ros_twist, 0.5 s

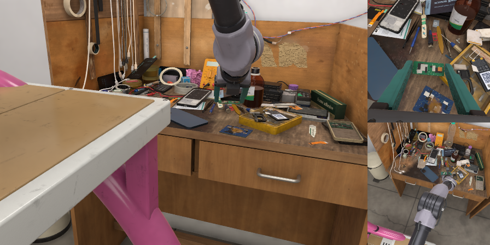R 270 771 836, -20 71 -68, 96 27 0, 59. Camera 456 -130 1101, -31 88 -35, 94 34 1

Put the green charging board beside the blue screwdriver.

twist: {linear: {x: -0.076, y: 0.054, z: -0.107}, angular: {x: 0.00, y: 0.00, z: 0.05}}
gripper: {position: 0.053}
